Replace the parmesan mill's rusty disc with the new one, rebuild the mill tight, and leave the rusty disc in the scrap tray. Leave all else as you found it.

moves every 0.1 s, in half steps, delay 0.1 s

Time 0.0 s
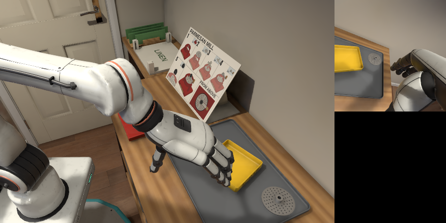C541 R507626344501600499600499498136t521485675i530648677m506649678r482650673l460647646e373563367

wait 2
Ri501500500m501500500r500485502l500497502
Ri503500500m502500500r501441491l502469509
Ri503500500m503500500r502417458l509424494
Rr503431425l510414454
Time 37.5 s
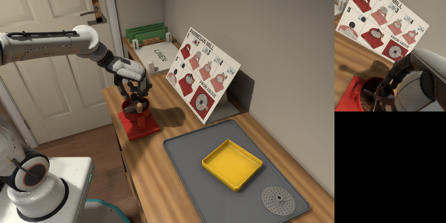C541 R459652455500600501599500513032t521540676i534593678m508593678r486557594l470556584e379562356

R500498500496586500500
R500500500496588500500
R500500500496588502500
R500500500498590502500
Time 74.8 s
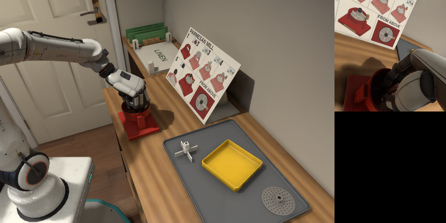C541 R458670456500600500600500491012t522549676i534583678m508582678r486558591l470556582e385562368

R500484498i499496498r500500496l501501496
R500468498r500500496
R500454498t500507499i499496499r500501496l501501497
R500448500r500501496l500501497
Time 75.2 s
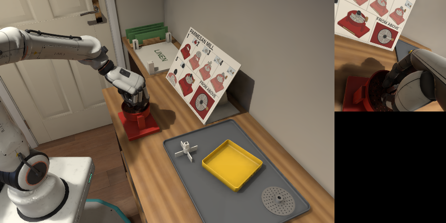C541 R458664455500600500600500491011t522549676i534582677m508582678r486558586l470557577e384562366

R500446500
R500446500t499507498r499501496l500501497
R500446498t499509497i499495498m500495497l500501497
R502444498t499510496r499501497
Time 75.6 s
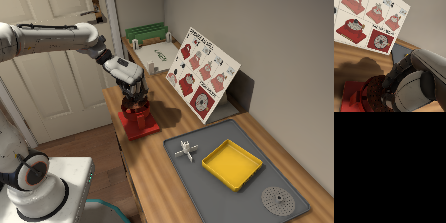C541 R458652456500600500600500491011t522550676i533582678m508582678r486559581l469559574e383562362

R518454486m500494497r500502498
R541466468
R565482452t500510497r500502499
R582498442
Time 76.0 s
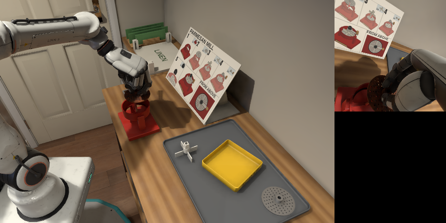C541 R466645450500600500600500491011t522550676i533582677m508582678r486560580l469559572e381562360

R589508435
R589510435500500498500
R591510433
R591510433
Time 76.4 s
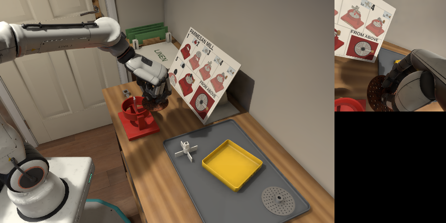C541 R486647437499600500600501491011t522550676i533582677m508582678r486561580l469559572e382562362

R589510433
R587510435500500496500
R589510437
R591510435
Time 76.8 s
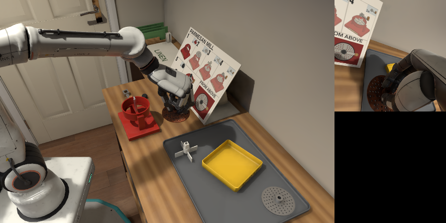C541 R508650422499600500600501492011t522550676i533582677m508582678r486561580l469559572e388562367

R587508435
R587508435
R591510435
R589512437
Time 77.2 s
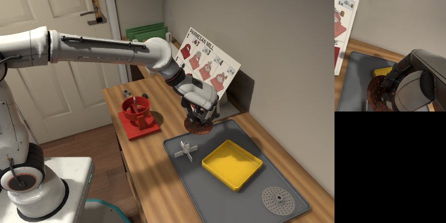C541 R525652410499600500600501492011t522550676i533582677m508582678r486561580l469559572e399563370

R589518435
R583526438
R574546445
R563568454
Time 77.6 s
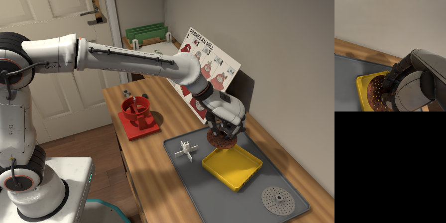C541 R546660396499600500600501492011t522550676i533582677m508582678r486561580l469559572e414567371

R543580468
R524580480
R509566491
R500546498
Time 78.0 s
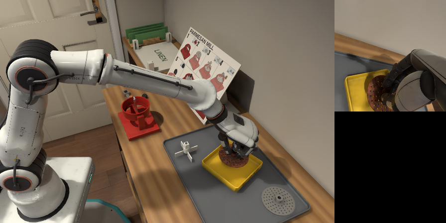C541 R551675392499600500600501492011t522550676i533582677m508582678r486561580l469559572e424572372

R498522500500500498500
hold
hold
R498498500
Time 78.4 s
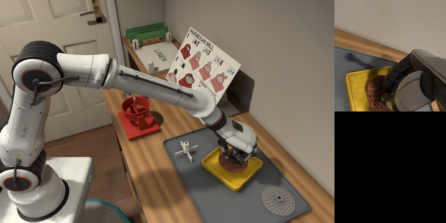C541 R551678393500600500600500492011t522550676i533582677m508582678r486561580l469559572e424572372

Rt499510497m500495498
hold
hold
R496498500
hold
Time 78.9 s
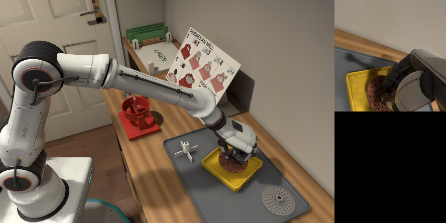C541 R551678393500600500600500492011t521550676i533582677m508582678r486561580l469559572e424572372

hold
hold
R498514498500498498500
R498530498500498496500
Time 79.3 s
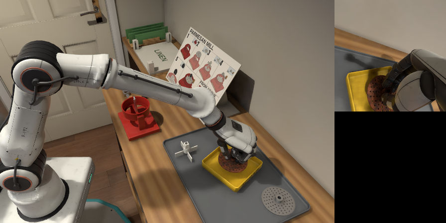C541 R551679393501600500600499492011t521550676i533582677m508582678r486561580l469559572e425572372

R498538498500500496500
R498532500
R498518500500500498500
hold
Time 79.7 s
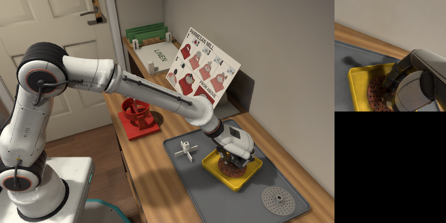C541 R551686393502600500600498492011t521550676i533582677m508582678r486561580l469559572e427573373

hold
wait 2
R498500498
R498504498
R498506498
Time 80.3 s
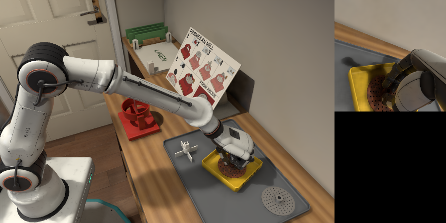C541 R551686393503600500600497492011t521550676i533582677m508582678r486561580l469559572e427573372

R500506498
R498506498
R498496500
hold
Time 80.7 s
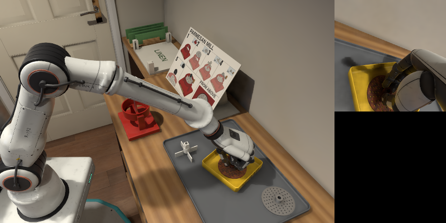C541 R551687393503600500600497492010t521550676i533582677m508582677r486561580l469559572e427574373

hold
hold
hold
R498498498
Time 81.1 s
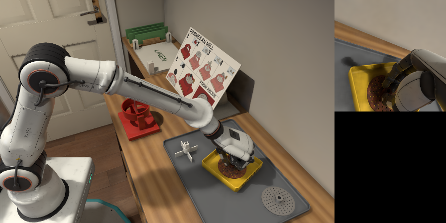C541 R551687393503600500600497492011t521550676i533582677m508582678r486561580l469559572e427574373

Rt499506499i500497499m500497499
Rt500501500i500499500m500499500
Rt500499500i500501500m500501500
Rt500499500i500502500m500502500
Rt500498500i500502500m500502500
Rt500498500i500503500m500503500
Rt500492500i500508500m500510500r500498503l500499502
Rt500494500i500508500m500509500r500499505l500499505
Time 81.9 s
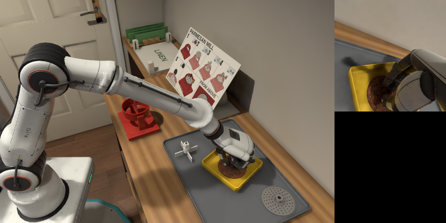C541 R551687393503600500600497492021t521545676i534587678m508587678r486560580l469559573e427574373

Rr500496507l500498504
Rr500498508l501498507
R498492500t501499501r500499507l501499505
R498476500r500500506l500501504
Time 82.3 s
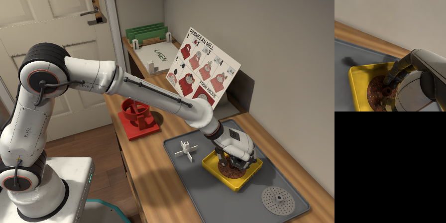C541 R551687393503600500600497492031t521540676i534592678m508593678r486557590l469556581e427573373

R500454496r500500503l500500502
R507432489r500500502l500500502
R521432472
R546450444l501499501
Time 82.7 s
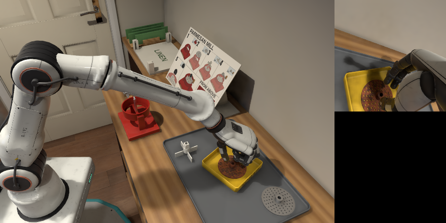C541 R554674390503600500600497492032t521540677i534592678m508594678r486557593l469557583e424572371

R562480426502500502500l501499501
R569494417502500502500
R567496416
R567496414500500500500
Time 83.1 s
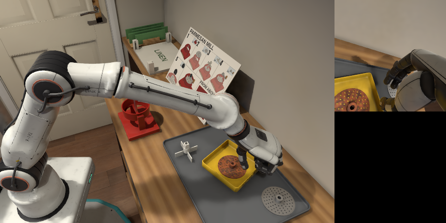C541 R568672373501600500600499493032t522540677i534592678m508594678r486557594l470556584e435578366

R565498420
R560506428500502500500
R544514446
R525522468
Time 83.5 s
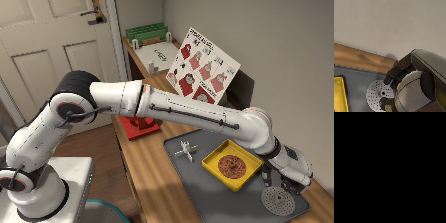C541 R581674359499600501600501492032t521540677i534592678m508594678r486557594l470556584e447588361

R509522487
R500512498
hold
hold
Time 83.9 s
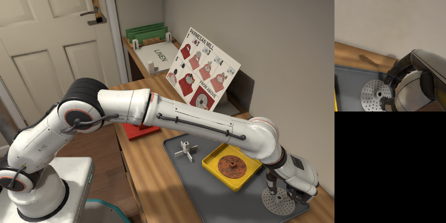C541 R582677357500600501600500492032t522540677i534592678m508594678r486557594l470556584e448589360

hold
R498514502
R498528504
R498538504
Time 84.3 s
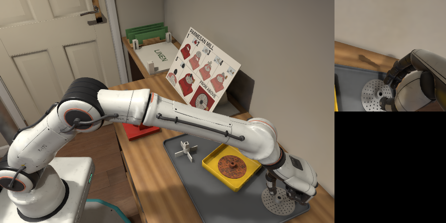C541 R582680358500600500600500492032t522540677i534592678m508594678r486557594l470556584e448590360

R500536502
R498532502
R498524500
R498512500
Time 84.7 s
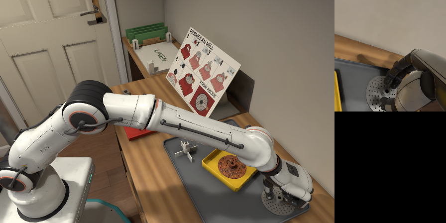C541 R582687358500600501600500492032t522540677i534592678m508594678r486557594l470556584e450592360

hold
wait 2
Rt500506500i500496501m501495500
hold
Rt500506500i500495500m500495500
